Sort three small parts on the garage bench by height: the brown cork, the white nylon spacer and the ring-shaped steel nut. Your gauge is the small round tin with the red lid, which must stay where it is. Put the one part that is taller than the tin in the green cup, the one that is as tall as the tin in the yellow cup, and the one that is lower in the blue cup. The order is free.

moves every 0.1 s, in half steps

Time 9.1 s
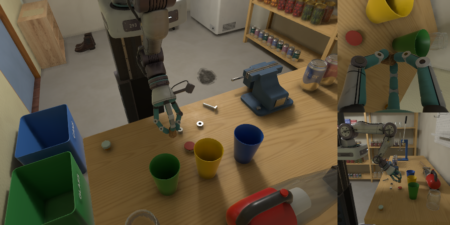C543 R495618357523569431426466442015t500483622i507504619m485509622e489529375

R487450407496508502500
R488468401496508502500
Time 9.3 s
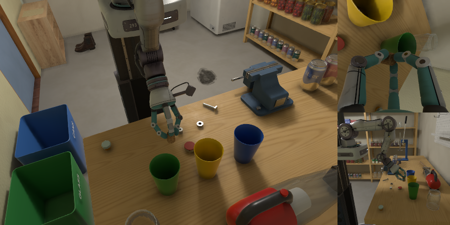C543 R494613347520568429425464444015t500483622i507504619m485509622e486521375

R487488400497508501500t500508497m510493495
R488504405497508501500m510493495
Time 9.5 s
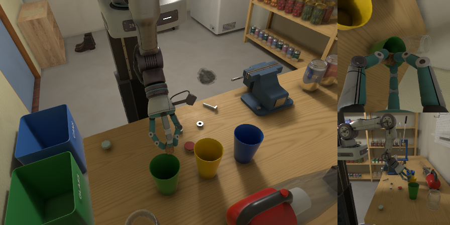C543 R493612337518567428424464447015t500483623i507504619m485509622e484517374

R489512424m510493495
R492512447499504502500m510493495
